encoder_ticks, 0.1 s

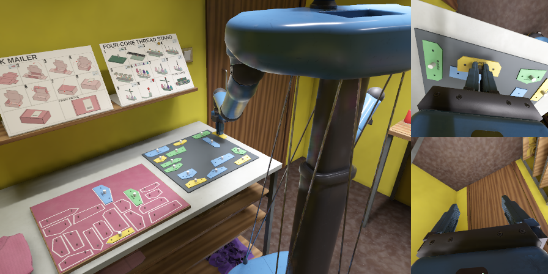R joints 64 -3 125 31 -103 -52, 341 -490 172, 57 0 -82, 0 100 0, 94. L joints -11 39 50 0 -89 127, 646 105 62, 0 0 -100, -90 -44 0, 11. Torso joints 720. Base. Camera -814 637 846, 85 -26 -46, -30 -95 -2
2775,2011,3474,2406,875,1462,94,1923,2496,2617,2050,1034,3494,11,720,0,0,2048

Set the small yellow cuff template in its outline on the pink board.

2775,2011,3476,2406,875,1462,94,1965,2398,2804,2051,940,3454,0,719,0,0,2048
